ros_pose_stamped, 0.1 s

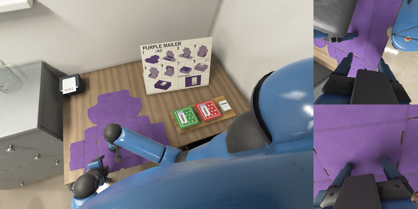R 353 44 795, 1 0 -100, -11 -99 0, 90. L 296 160 827, 41 -7 -91, -89 17 -42, 76. Base. Camera 89 -29 1599, 46 -21 -86, -42 -91 0
right_pose: {position: {x: 0.3533, y: 0.0439, z: 0.7948}, orientation: {x: 0.998, y: -0.055, z: 0.004, w: 0.000}}
right_gripper: {position: 0.0899}
left_pose: {position: {x: 0.2962, y: 0.1599, z: 0.8271}, orientation: {x: -0.625, y: 0.751, z: -0.163, w: 0.136}}
left_gripper: {position: 0.0756}
base: {forward: 0.0000, left: 0.0000, turn_left: 0.000}

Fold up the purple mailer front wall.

right_pose: {position: {x: 0.3506, y: 0.0429, z: 0.7847}, orientation: {x: 0.999, y: -0.054, z: -0.001, w: 0.000}}
right_gripper: {position: 0.0900}
left_pose: {position: {x: 0.3110, y: 0.1575, z: 0.8437}, orientation: {x: -0.625, y: 0.750, z: -0.166, w: 0.138}}
left_gripper: {position: 0.0750}
base: {forward: 0.0002, left: 0.0000, turn_left: 0.000}
